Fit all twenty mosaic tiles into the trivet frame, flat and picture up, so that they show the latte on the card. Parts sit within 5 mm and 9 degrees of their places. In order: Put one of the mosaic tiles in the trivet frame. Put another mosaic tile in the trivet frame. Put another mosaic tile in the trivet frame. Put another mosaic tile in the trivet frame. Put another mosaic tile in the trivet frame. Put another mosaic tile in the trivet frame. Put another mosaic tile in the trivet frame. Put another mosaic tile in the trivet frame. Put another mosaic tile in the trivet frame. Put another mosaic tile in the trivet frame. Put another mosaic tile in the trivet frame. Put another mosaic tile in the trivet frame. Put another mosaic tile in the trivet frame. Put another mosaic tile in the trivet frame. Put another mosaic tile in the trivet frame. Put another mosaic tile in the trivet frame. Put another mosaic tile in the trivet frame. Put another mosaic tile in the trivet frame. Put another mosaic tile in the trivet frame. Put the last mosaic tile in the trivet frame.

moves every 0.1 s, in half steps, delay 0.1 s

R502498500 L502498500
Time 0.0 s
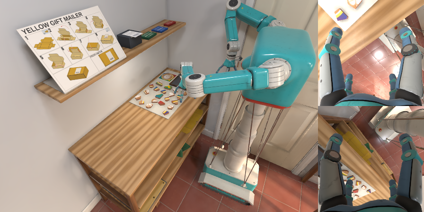C542 R617678532500600499456499410126t500427623i572500623m500572623r428500623e623580589 L536689491500600501544499590126t500573623i573500623m500427623r427500623e538620419

B500500502
B500500509
B501500519
L501496496 B502500530
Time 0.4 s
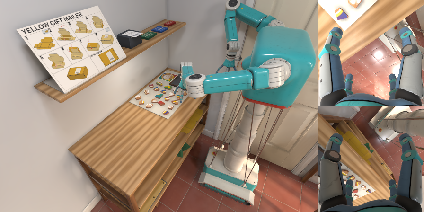C542 R616678532500600499457499410126t500427623i572500623m500572623r428500623e622580589 L535689490500600501543499590126t500573623i573500623m500427623r427500623e539620419

B502501539
R500498498 B502503546
B502504552
R498498498 B503506558
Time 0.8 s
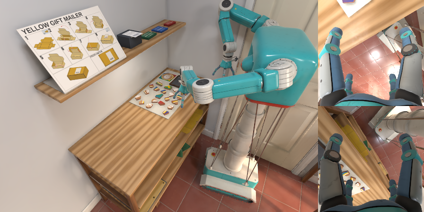C542 R609678528500600499468499405126t500427623i572500623m500572623r428500623e609580586 L534689476500600501532499595126t500573623i573500623m500427623r427500623e544620408

L500498498 B504508565
B504510567
B504512569
B504515573
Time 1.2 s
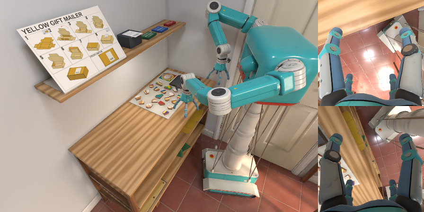C542 R597678520500600499488499401126t500427623i572500623m500572623r428500623e586580577 L534689454500600501512499599126t500573623i573500623m500427623r427500623e558620390

B505517575
L500498498 B507520577
B507522575
B507525567
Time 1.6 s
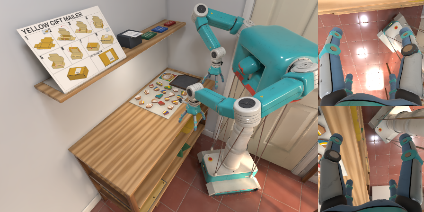C542 R584678507500600499514499401126t500427623i572500623m500572623r428500623e561580560 L541689427500600501486499599126t500573623i573500623m500427623r427500623e580620371

B507528560
B507530555
R500498498 B506533548
B505535543
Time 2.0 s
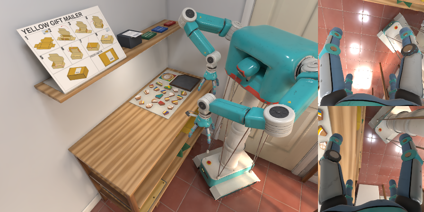C542 R575678492501600499537499407126t500427623i572500623m500572623r428500623e539580538 L551689405499600501464499593126t500573623i573500623m500427623r427500623e603620359

B504537535
B503540527
B502541520
L498498500 B501543512
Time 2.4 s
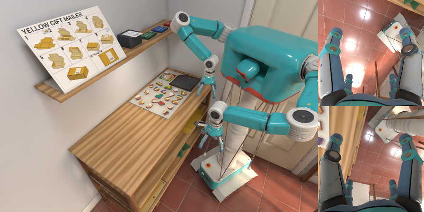C542 R570678481501600500551499414126t500427623i572500623m500572623r428500623e526580519 L560689391499600501449499586126t500573623i573500623m500427623r427500623e620620354

B500544507
L503496504 B499545504
B500545501
B507545503
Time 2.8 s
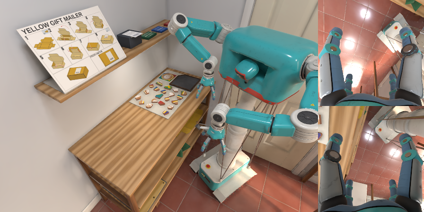C542 R568678479501600500554499416126t500427623i572500623m500572623r428500623e523580514 L561689388499600501446499584126t500573623i573500623m500427623r427500623e623620353

B521546501
B536545500
B547544503
B553543506
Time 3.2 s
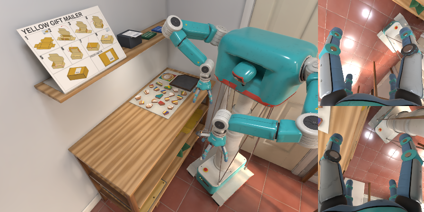C542 R558678466501600500559499420126t500427623i572500623m500572623r428500623e513580500 L557689375499600500441499580126t500573623i573500623m500427623r427500623e623620346

B554543506
B550543502
R504496503 B542543498
B529544492
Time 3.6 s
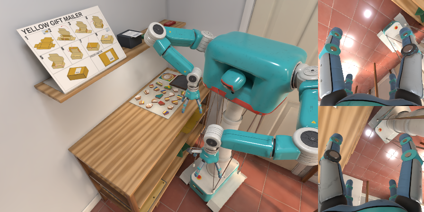C542 R539678446501600500566499425126t500427623i572500623m500572623r428500623e491580476 L545689355499600501434499576126t500573623i573500623m500427623r427500623e614620332

B514544484
hold
hold
hold
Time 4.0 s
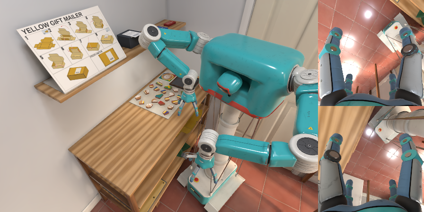C542 R535678444501600500564499423126t500427623i572500623m500572623r428500623e485580471 L539689353499600501436499577126t500573623i573500623m500427623r427500623e607620326

hold
hold
hold
hold
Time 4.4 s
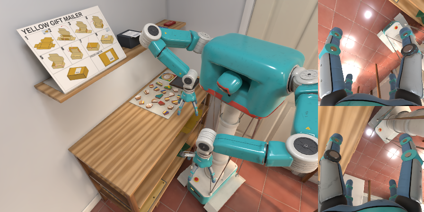C542 R535678443501600500564499423126t500427623i572500623m500572623r428500623e485580473 L539689352499600501436499577126t500573623i573500623m500427623r427500623e605620326

hold
hold
B500500500
R500504502e493520507 L500504502e500508500
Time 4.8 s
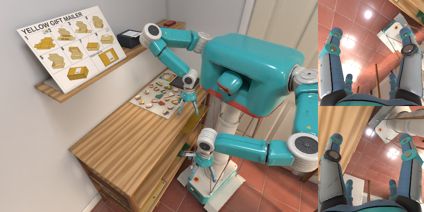C542 R535678443501600500564499423126t500427623i572500623m500572623r428500623e485580472 L539689353499600500436499577126t500573623i573500623m500427623r427500623e606620326

R500520502e486550516 L498518502e500524500
R502536500e484574518 L506536499e504540497
R508544501e484586516 L510544501e504550497
R504550501e484592516 L504550501e500554502
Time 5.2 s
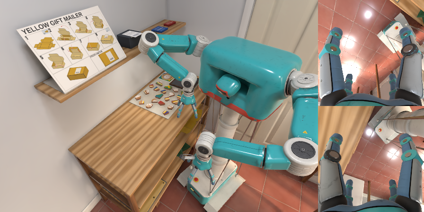C542 R534684443501600500564499423126t500427623i572500623m500572623r428500623e482589474 L539695352499600500436499577126t500573623i573500623m500427623r427500623e605625326

R498548500e488582516 L496548503e496548503
R498544500e490574515 L494544503e496546503
R502540502e490574515 L500538502e498546500
R504530503e492568517 L504528501e502540498
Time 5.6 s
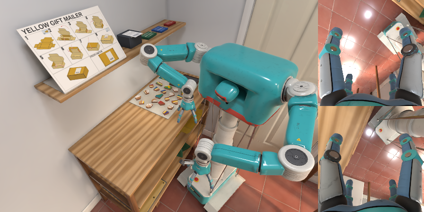C542 R534695443501600500564499423126t500427623i572500623m500572623r428500623e480607478 L539706353499600501436499577126t500573623i573500623m500427623r427500623e606636326

R503514504e492552517 L502514502e502524498
Re495526511
hold
hold
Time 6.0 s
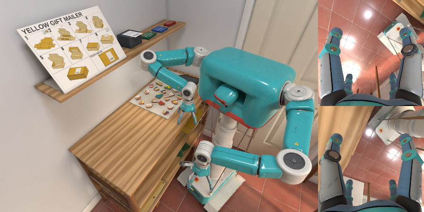C542 R535698444501600500564499423126t500427623i572500623m500572623r428500623e478618481 L539709353499600500436499577126t500573623i573500623m500427623r427500623e606641326

hold
hold
R502498500
R504498497500500498500
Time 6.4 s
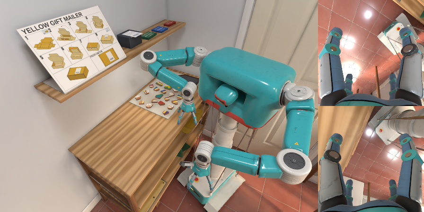C542 R535698444501600500564499423126t500427623i572500623m500572623r428500623e478618481 L539709353499600500436499577126t500573623i573500623m500427623r427500623e606641326

R507498495497502496500e499514504
R509500493496502497500e497524506
R511500490495502495500e497532508
R516498486495504493500e497538508
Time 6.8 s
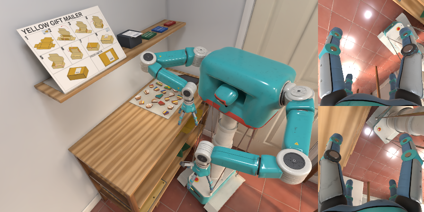C542 R536698442503600498563496423126t500427623i572500623m500572623r428500623e478620482 L539709353499600500436499577126t500573623i573500623m500427623r427500623e606641326

R518498482493506491500e496542513
R517498480490508489500e498548516
R517496478490510487500e499552520
R515494476490512487500e501556522
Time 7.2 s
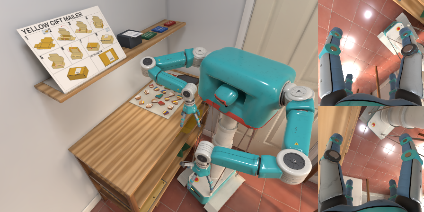C542 R540698438510599492559487420126t500427623i572500623m500572623r428500623e478629484 L539709353499600500436499577126t500573623i573500623m500427623r427500623e606641326

R513496476488514485500e504564530
R509494475488516485500e506568533
R501492474488520485500e511568537
R493494475488524485500e514568543
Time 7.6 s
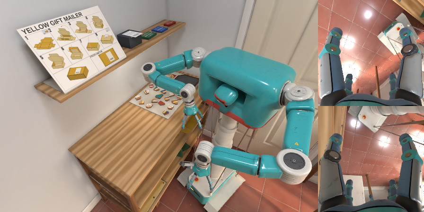C542 R542697433519597484549476416126t500427623i572500623m500572623r428500623e478642490 L539709353499600500436499577126t500573623i573500623m500427623r427500623e606641326

R487494480490526483500e519572550
R478496485490528485500e525574553
R468500488490532485500e532572558
R459504495494536487500e534568562
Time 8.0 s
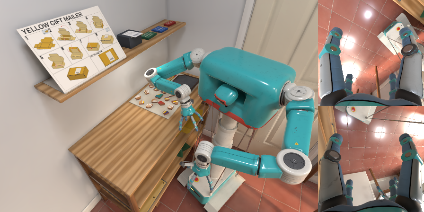C542 R538696427526592470526464411126t500427623i572500623m500572623r428500623e482657500 L539709353499600500436499577126t500573623i573500623m500427623r427500623e606641326

R450508507496538486500e541564565
R442512516498540488500e548562570
R435518529501544490500e554556574
R431524541503544492500e558548575
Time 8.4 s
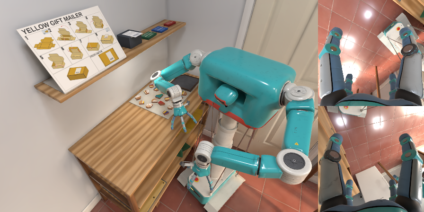C542 R526699429525589461495461408126t500427623i572500623m500572623r428500623e491671514 L539709353499600500436499577126t500573623i573500623m500427623r427500623e606641326

R429530556505544491500e563542576
R430534568509546493500e565536576
R432538582511546494500e568526574
R436538593513546494500e570518573
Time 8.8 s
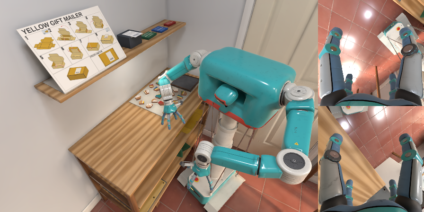C542 R510706441517589458462467414126t500427623i572500623m500572623r428500623e504680530 L539709353499600500436499577126t500573623i573500623m500427623r427500623e606641326

R442538607516544496500e572512571
R450538613518542496500e569504567
R457534619520540495500e567498562
R464528624522538497500e566492558
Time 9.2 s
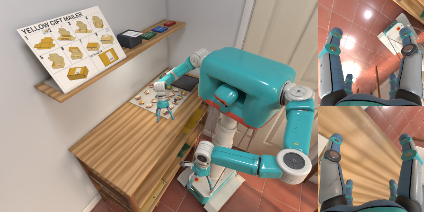C542 R497715465508593465435478427126t500427623i572500623m500572623r428500623e520683546 L539709353499600500436499577126t500573623i573500623m500427623r427500623e606641326

R474524624522536499500e564486554
R482518623522534499500e559482551
R488512619522532499500e554480545
R493508612520528499500e550478540
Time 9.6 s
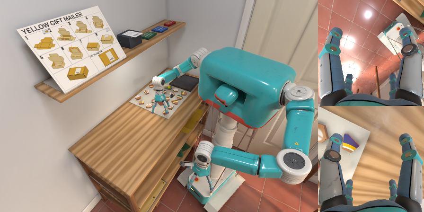C542 R492720492502598479418490444126t500427623i572500623m500572623r428500623e534680558 L539709353499600500436499577126t500573623i573500623m500427623r427500623e606641326

R498504603518524500500e547478534
R500500593516522500500e540478529
R503496580516518500500e533480524
R505494570514516498500e527482519
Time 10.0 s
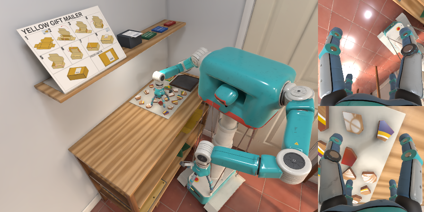C542 R491721514500600492409496459126t500427623i572500623m500572623r428500623e544675566 L539709353499600500436499577126t500573623i573500623m500427623r427500623e606641326

R505494556510512499500e522484515
R504494542508508499500e518488512
R501494526506506501500
R502496512
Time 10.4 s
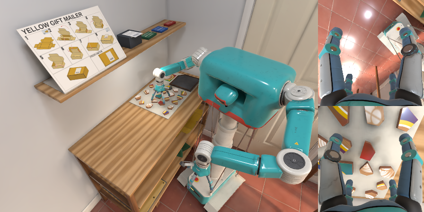C542 R492720525500600499406500467126t500427623i572500623m500572623r428500623e549672569 L539709353499600500436499577126t500573623i573500623m500427623r427500623e606641326

hold
hold
hold
hold
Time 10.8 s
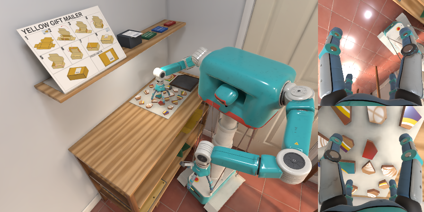C542 R492720526500600500405500467126t500427623i572500623m500572623r428500623e550671570 L539709353499600500436499577126t500573623i573500623m500427623r427500623e606641326

hold
R502496500
hold
hold
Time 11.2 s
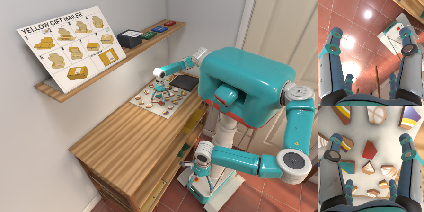C542 R492720526500600500405500467126t500427623i572500623m500572623r428500623e550671570 L539709353499600500436499577126t500573623i573500623m500427623r427500623e606641326

hold
Rt500507500i493500500m500493500r507500500
Rt500512500i488500500m500488500r512500500
R500498502500498500500t500511500i489500500m500489500r511500500
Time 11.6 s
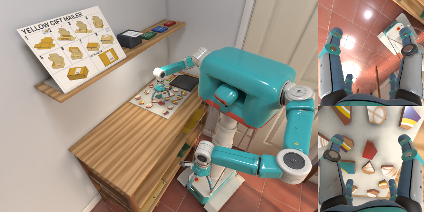C542 R492720526500600500405500467123t500432624i568500624m500568624r432500624e550671570 L539709353499600500436499577126t500573623i573500623m500427623r427500623e606641326

R500498502500496500500t500509499i490500499m500490499r510500499
R500498502500496500500t500506500i490500500m500490500r510500500
R502498502500494500500t500505500i489500500m500489500r511500500
R502498502500494500500t500505500i488500500m500488500r512500500
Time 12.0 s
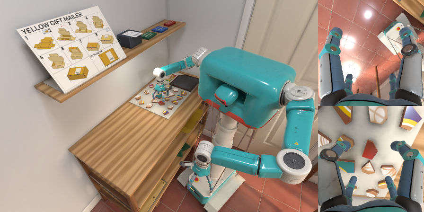C542 R492720526500600500406500465097t500444623i554500623m500554623r446500623e550671570 L539709353499600500436499577126t500573623i573500623m500427623r427500623e606641326

R500498502500496500500t500506500i489500500m500489500r511500500
R500498502500496500500t500508500i489500500m500489500r511500500
R500498502500494500500t500509500i489500500m500489500r511500500
R500498502500494500500t500509500i495500500m500495500r505500500
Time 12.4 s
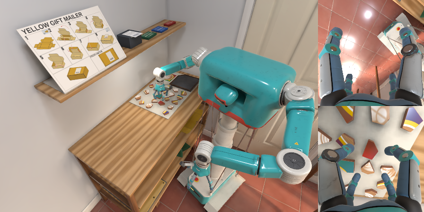C542 R492720526500600500408500461076t500452623i541500623m500541623r459500623e550670570 L539709353499600500436499577126t500573623i573500623m500427623r427500623e606641326

R500498502500496500500t500509500i495500500m500495500r505500500
R502498502500496500500t500503500i494500499m500494499r506500499
R502498502500494500500t500514497i477500493m500477493r523500493
R500496500500494500500t500504499i498500499m500498499r502500499
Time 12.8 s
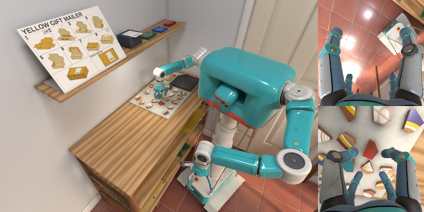C542 R492720527500600500409500458059t500461623i533500623m500533623r467500623e549670571 L539709353499600500436499577126t500573623i573500623m500427623r427500623e606641326

R500496500500496500500t500514497i486500496m500486496r514500496
R500498502500496500500t500498501i511500503m500511503r489500503
R500498502500494500500
R500498502500494500500
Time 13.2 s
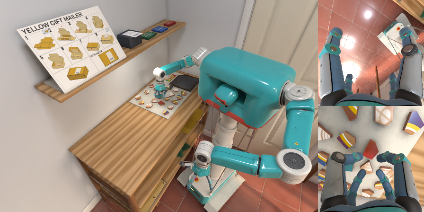C542 R492720527500600500411500454044t500469622i527500622m500527622r473500622e549669571 L539709353499600500436499577126t500573623i573500623m500427623r427500623e606641326

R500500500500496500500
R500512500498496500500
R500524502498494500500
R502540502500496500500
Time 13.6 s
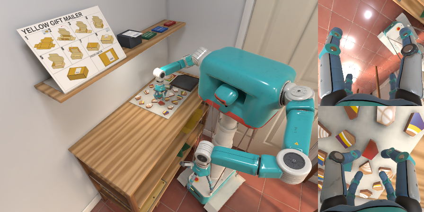C542 R492722527500600499413500451056t500465623i534500623m500534623r466500623e549669571 L539709353499600500436499577126t500573623i573500623m500427623r427500623e606641326

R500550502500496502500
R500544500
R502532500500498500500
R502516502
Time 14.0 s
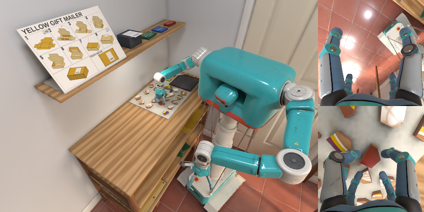C542 R492731527499600500414499449056t500465623i535500623m500535623r465500623e551672570 L539709353499600500436499577126t500573623i573500623m500427623r427500623e606641326

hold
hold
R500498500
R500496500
